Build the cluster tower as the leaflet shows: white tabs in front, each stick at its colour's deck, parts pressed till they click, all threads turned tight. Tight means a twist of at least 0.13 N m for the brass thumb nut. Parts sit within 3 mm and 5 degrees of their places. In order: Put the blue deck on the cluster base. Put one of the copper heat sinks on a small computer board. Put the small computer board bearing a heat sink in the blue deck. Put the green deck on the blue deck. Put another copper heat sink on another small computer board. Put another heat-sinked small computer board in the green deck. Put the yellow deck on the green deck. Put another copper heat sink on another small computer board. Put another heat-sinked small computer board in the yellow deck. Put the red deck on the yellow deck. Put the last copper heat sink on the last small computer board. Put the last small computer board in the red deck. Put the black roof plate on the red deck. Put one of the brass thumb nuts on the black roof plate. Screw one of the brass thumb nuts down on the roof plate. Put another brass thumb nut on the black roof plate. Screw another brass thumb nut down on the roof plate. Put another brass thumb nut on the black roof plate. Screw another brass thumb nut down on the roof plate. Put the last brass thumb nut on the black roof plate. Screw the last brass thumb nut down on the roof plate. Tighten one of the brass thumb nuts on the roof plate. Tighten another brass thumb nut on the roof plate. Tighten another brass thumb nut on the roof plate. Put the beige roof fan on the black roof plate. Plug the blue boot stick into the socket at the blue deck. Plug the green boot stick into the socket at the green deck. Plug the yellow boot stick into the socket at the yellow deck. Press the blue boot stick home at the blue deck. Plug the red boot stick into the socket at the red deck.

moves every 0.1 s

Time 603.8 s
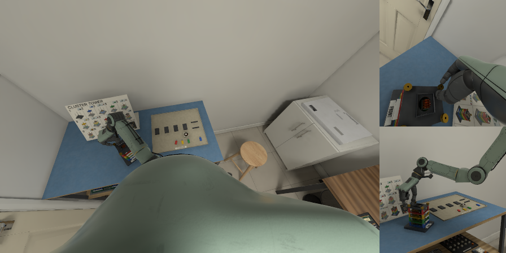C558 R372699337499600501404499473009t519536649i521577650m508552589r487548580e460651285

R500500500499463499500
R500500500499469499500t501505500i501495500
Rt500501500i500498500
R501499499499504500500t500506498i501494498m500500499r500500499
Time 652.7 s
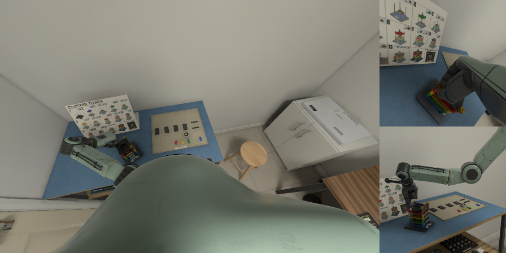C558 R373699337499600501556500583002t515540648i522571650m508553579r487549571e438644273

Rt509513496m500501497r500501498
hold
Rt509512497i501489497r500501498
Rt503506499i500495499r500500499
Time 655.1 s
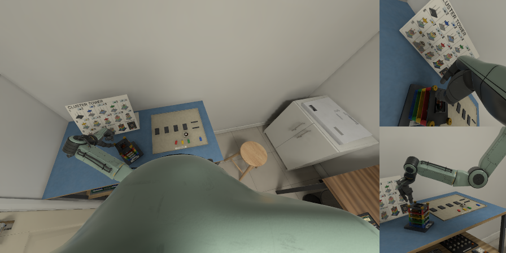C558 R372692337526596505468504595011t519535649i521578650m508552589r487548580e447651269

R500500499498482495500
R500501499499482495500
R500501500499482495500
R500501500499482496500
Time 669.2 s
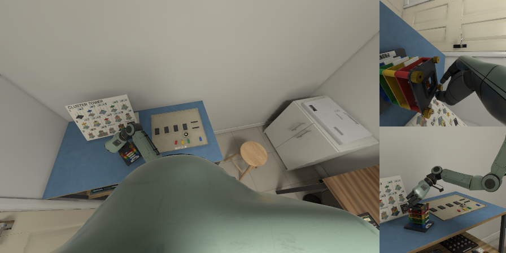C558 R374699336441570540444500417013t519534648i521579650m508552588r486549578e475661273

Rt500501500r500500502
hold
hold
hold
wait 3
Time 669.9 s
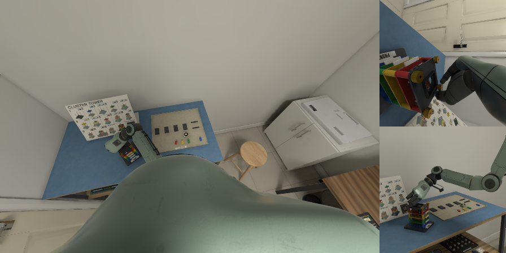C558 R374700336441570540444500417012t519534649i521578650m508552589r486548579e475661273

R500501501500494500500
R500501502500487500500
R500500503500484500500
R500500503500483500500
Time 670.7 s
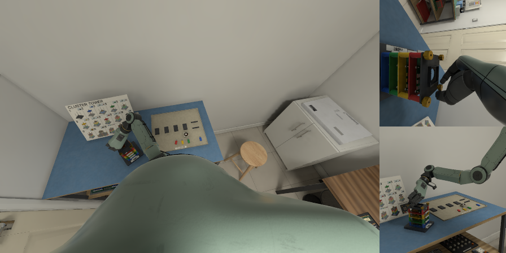C558 R373700337429569513482500402012t519534649i521578650m508552589r486548579e466651290

R500500502500492500500
hold
hold
Rt500501500i500497500
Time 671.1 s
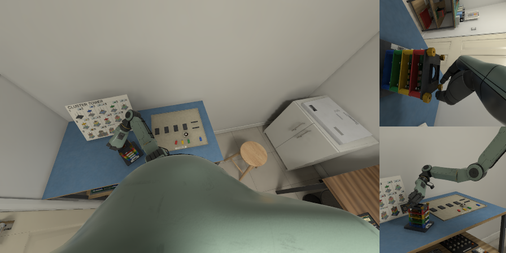C558 R374700337428569508489500401012t519534649i521578650m508552589r486548579e464649293

Rt500504500i500494500
Rt500504500i500494500
Rt500504500i500494500
Rt500504500i501494500
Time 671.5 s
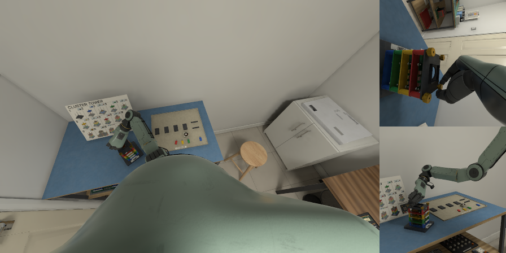C558 R374700337428569508489500401006t519538649i521573651m507552589r486548579e464649293

Rt501500500i500497499
Rt501511497i502487496m500500499r500500499
Rt502522492i504477490m501500496r500500496
R500500500t503530488i506470486
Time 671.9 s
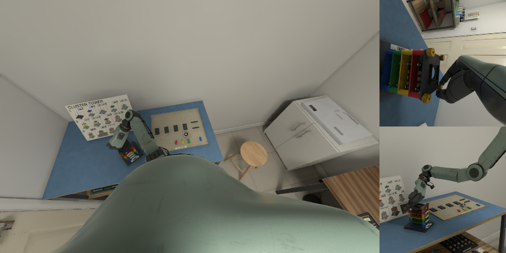C558 R373700337428569508489500401003t519539648i521570650m508552588r486548578e464649293

R500500499500506500500m500500496r500500496
R500500498500513500500t504530488m500500496r500500497
R501500497500516500500t504529489m500500496r500500497
R501500497500517500500m500500496r500501497
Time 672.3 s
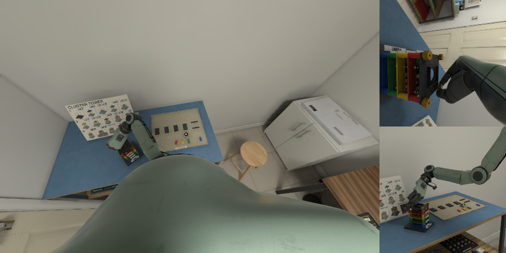C558 R373700336431570519474500403003t519539648i522569650m508552582r486549573e468654287

R500500497500517500500
R500500498500517500500i505472488m500500496r500501497
R500500498501516501500
R500499498501515501500t506530488m500501497r500501497
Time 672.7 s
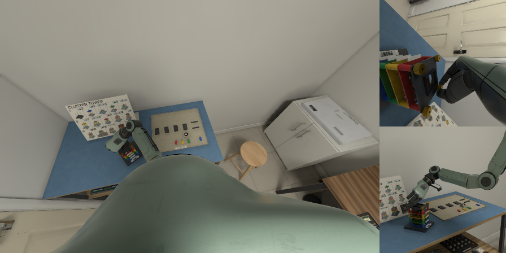C558 R373700336437570533453500412003t518539648i522569650m508553578r486550570e473660277

hold
R501500500500503500500
Rt507531488m500501499r500501499
hold
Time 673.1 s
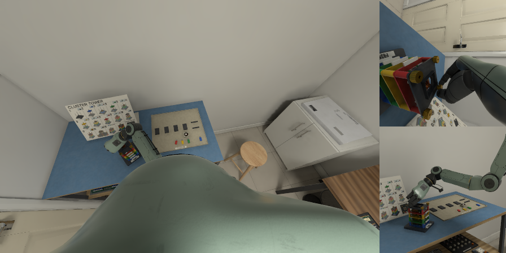C558 R373700336440570540444499417004t518539648i523568650m508554576r486551567e475661274

Rt505524492i502479492
Rt502508498i501493498m500499500
Rt500499500i501500500m500499501r500499501
Ri500501500
hold
Rt501499500i500500499
Rt500497500i500502500
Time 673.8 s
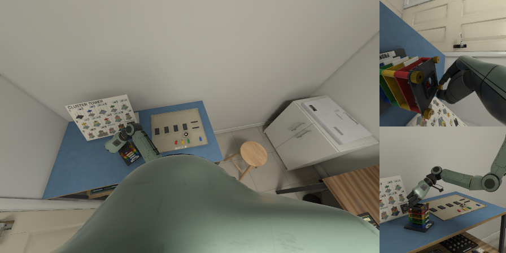C558 R373700336441570540444500417007t517537649i523571650m508553577r486550568e475661274

Rt501495500i499506500m500499504r500499503
Rt501497500i498507500m500500507r500499506
Rt502500500i498505500m500499508r500499507
Ri498501500m500500507r500499507
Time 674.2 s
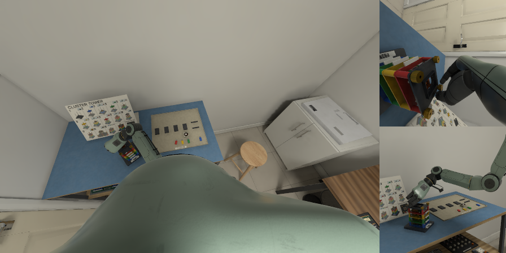C558 R373700336441570540444500417013t519533649i521578650m508553583r486549574e475661273

Rm500499504r500499505
Ri500499500m500500503
Rm500500503r500500502
hold
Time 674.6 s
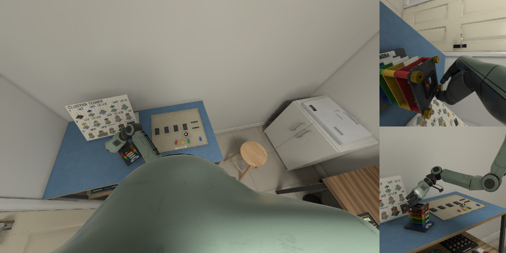C558 R373700336441570540444500417012t519534649i521578650m508552588r486548579e475661273

R500498500
R501489500
R504481499
R517482498501498500500
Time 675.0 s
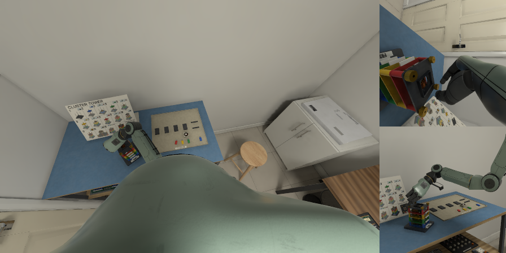C558 R374695336441570540444500417012t519534649i521578650m508552590r486548580e475661273

R529488496501496500500
R536493496500496501500
R538498496499496500500
R537503496500496500500
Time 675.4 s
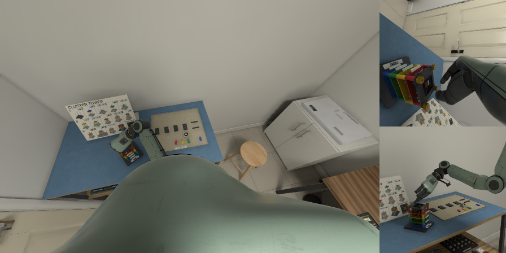C558 R388692334438569537449500414012t519534649i521578650m508552590r486548580e481663270

R535506496500496500500
R531508495500496500500
R524508497500497499500
R514506498500498499500
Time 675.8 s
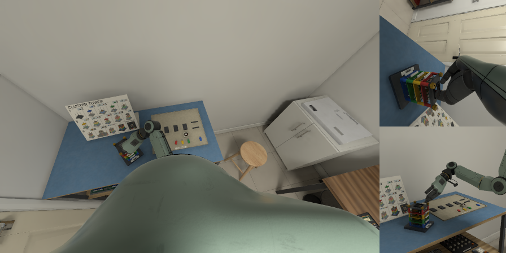C558 R402694332436569534454500411012t519534649i521578650m508552590r486548580e487665266

hold
hold
hold
hold
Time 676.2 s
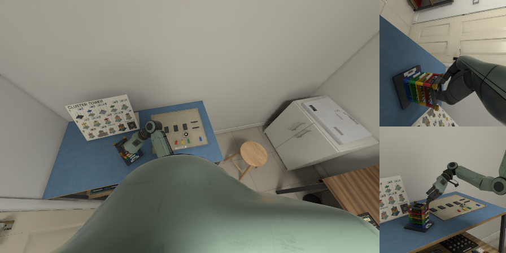C558 R403695332436569533454500411012t519534649i521578650m508552590r486548580e487665266

hold
hold
hold
hold
R499505500
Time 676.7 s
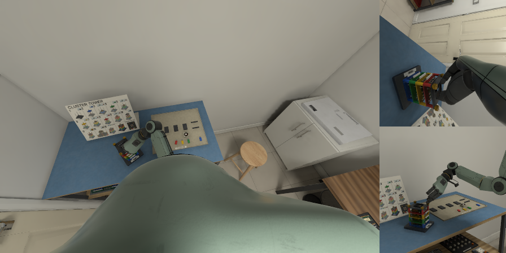C558 R403695332436569533454500411012t519534649i521578650m508552590r486548580e487665266

R499509500499500500500
R499510500
R499509501
R499506501
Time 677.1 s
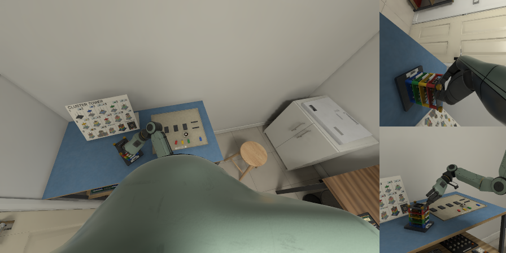C558 R402699332436569533454500411012t519534649i521578650m508552590r486548580e487665266

hold
hold
Rt500502500i500498500
Rt500505500i500494500
hold
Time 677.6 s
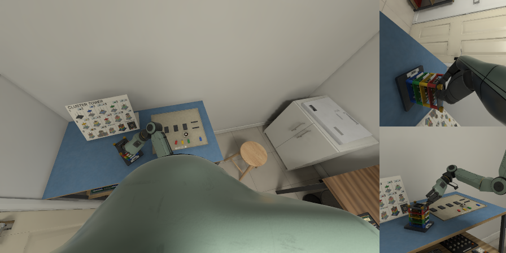C558 R402700332436569533454500411007t519537649i521575651m508552590r486548580e487665266

Rt500505500i501494500
Rt500499500i501493500
Rt500499500i501493500
Rt500507498i501493498
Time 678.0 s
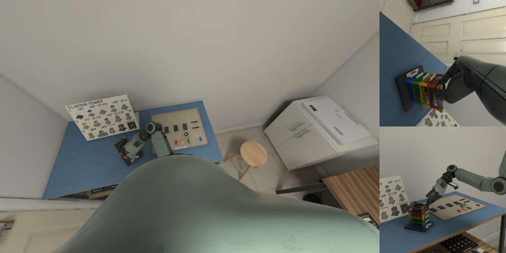C558 R402699332436569533454500411006t519537649i521571652m508552590r486548580e487665266

Rt502520494i503483493m500500497r500500497
Rt503530489i505474488m500499496r500500496
R500501500t504532488i506471487
R501501499500501500500i506471487m500500496r500500497
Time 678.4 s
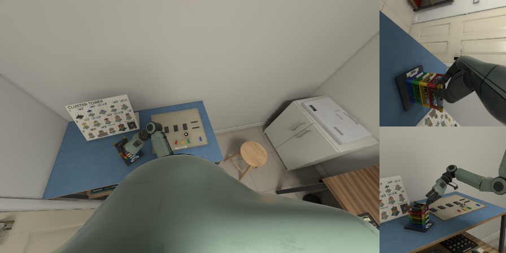C558 R402700332436569533454499411001t519540648i521569650m508551586r486548576e487665266

R500501498500507500500m500500496r500500497
R500501497500514499500m500500496r500500497
R500501497500517499500m500500496r500501497
R499501497500518500500m500500496r500501497
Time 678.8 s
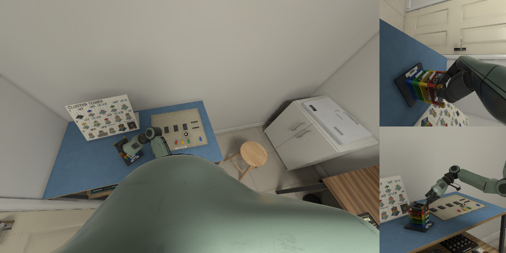C558 R402700332444570544437499422002t519540649i521569650m508552580r486549572e490666259

R499501497501519500500
R499501497501519500500m500501497r500501497
R499501497500518500500
R498501497500518500500
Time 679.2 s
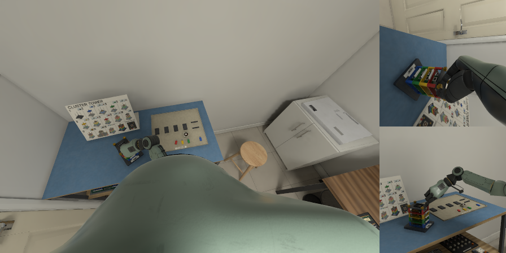C558 R401700332458570558418499442002t519540649i521569650m508553577r486550569e494668249

R498501497501517500500m500501498r500502498
R499501497501515500500
R499501497500510500500
hold
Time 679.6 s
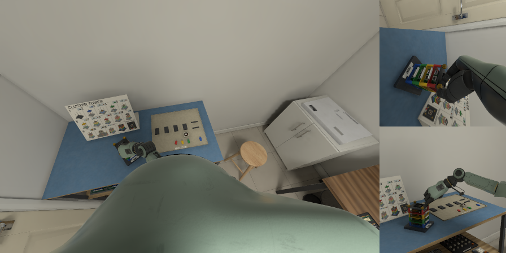C558 R401700332469570565409499458003t519540649i521569650m508554576r486552567e498668244

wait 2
Rt503516495i503485495
Rt500499500i500499500
Ri500501500
hold
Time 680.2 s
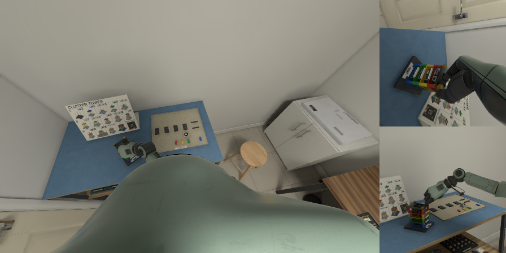C558 R401700332470570565409499458005t519538649i521570651m508554575r486552567e498668244

Rt500501500i500501500
Rt500500499i500501500
Rt500497499i499505499m500500501r500500501
Rt501495499i499508499m500500502r500498505
Rt501496500i499509499m500499508r500496508
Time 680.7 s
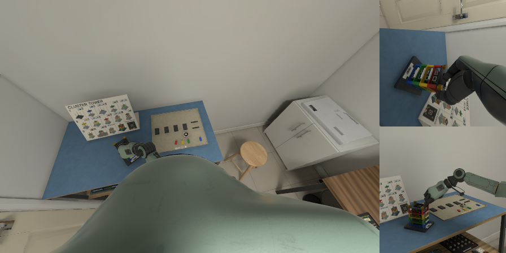C558 R401700331470570565409499458011t519534648i521575649m509554576r486551569e498668244

R500500500t501500500i499507500m500499505r500497508
Rm499499508r500499506
Ri500501501m499500506r500500505
Ri500498501m500500506
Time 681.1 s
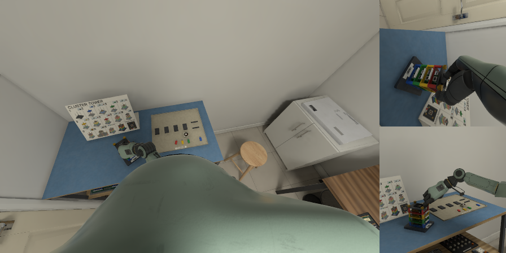C558 R401700331470570565409499458014t520534648i520582650m508552586r486548578e498668244

Ri500496500
Ri500496500m500500502
R500500501500496500500i500497500
R501500502501489500500
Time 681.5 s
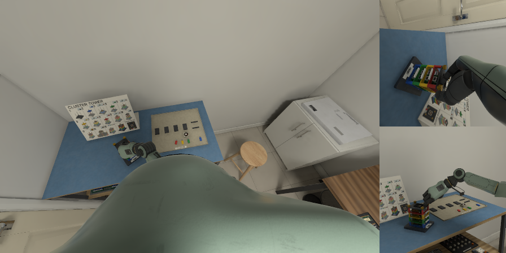C558 R401700332468570564410499456012t520534648i520578650m508552589r486548580e498668244

R502500503501485499500
R502500503500483499500
R502500502500482500500
R502501502500483500500
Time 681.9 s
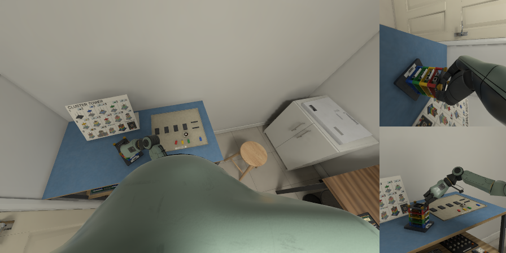C558 R401700332453569555424500435012t520534648i520577650m508552589r486548580e494667250

R502500503500483499500
R502500503499482499500
R501500503499483500500
R501500503500484500500
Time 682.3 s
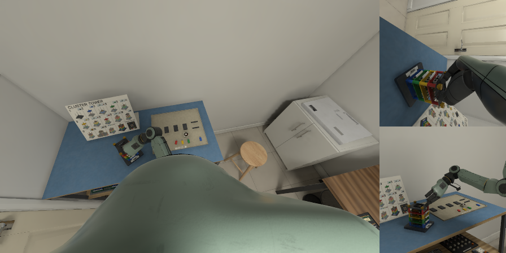C558 R402700332440569541443500418012t520534648i520577650m508552589r486548580e489666260

R501500502500488499500
R501500501499494499500
hold
hold
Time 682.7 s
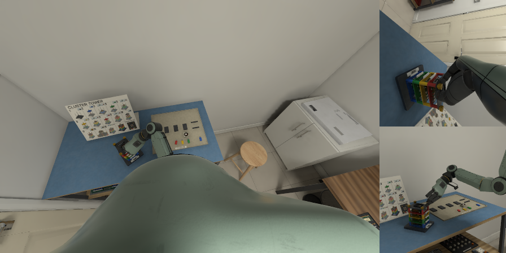C558 R402700332436569534453500411012t520534648i520577650m508552589r486548580e487665265

Rt500502501i501496500
Rt500503501i501494500
Rt500504500i501494500
Rt500506500i501494500
